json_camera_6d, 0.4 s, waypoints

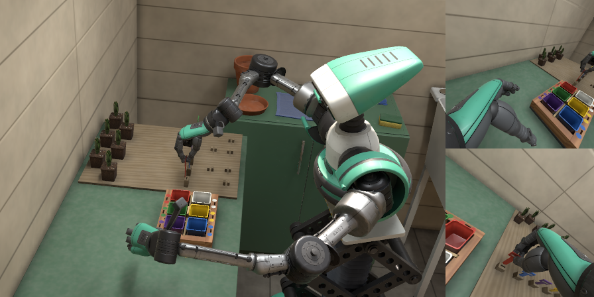R -116 30 1823, -17 83 53, -98 -21 1, 0, tips 15 40 125, 23 54 126, 6 54 126, -10 40 66, -21 39 59. L -168 232 1475, 23 29 93, 91 27 -31, 96, tips 15 12 123, 21 -106 124, 4 -106 125, -13 -107 122, -28 -104 102. Base. Camera 1964, 7 -85 -52
{"right": {"position": [-0.116, 0.030, 1.823], "rotation": [-0.121, 0.512, -0.850, -0.977, -0.211, 0.012], "gripper": 0.000, "thumb": [0.015, 0.040, 0.125], "index": [0.023, 0.054, 0.126], "middle": [0.006, 0.054, 0.126], "ring": [-0.010, 0.040, 0.066], "little": [-0.021, 0.039, 0.059]}, "left": {"position": [-0.168, 0.232, 1.475], "rotation": [0.346, -0.915, 0.206, 0.911, 0.275, -0.309], "gripper": 0.096, "thumb": [0.015, 0.012, 0.123], "index": [0.021, -0.106, 0.124], "middle": [0.004, -0.106, 0.125], "ring": [-0.013, -0.107, 0.122], "little": [-0.028, -0.104, 0.102]}, "base": [0.000, 0.000, 0.000]}

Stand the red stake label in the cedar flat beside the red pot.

{"right": {"position": [-0.137, 0.029, 1.747], "rotation": [-0.121, 0.519, -0.846, -0.977, -0.211, 0.010], "gripper": 0.000, "thumb": [0.016, 0.052, 0.120], "index": [0.023, 0.047, 0.123], "middle": [0.006, 0.047, 0.123], "ring": [-0.010, 0.040, 0.061], "little": [-0.020, 0.040, 0.055]}, "left": {"position": [-0.168, 0.232, 1.475], "rotation": [0.346, -0.915, 0.206, 0.911, 0.274, -0.309], "gripper": 0.096, "thumb": [0.015, 0.012, 0.123], "index": [0.021, -0.106, 0.124], "middle": [0.004, -0.106, 0.125], "ring": [-0.013, -0.107, 0.122], "little": [-0.028, -0.104, 0.102]}, "base": [0.000, 0.000, 0.000]}
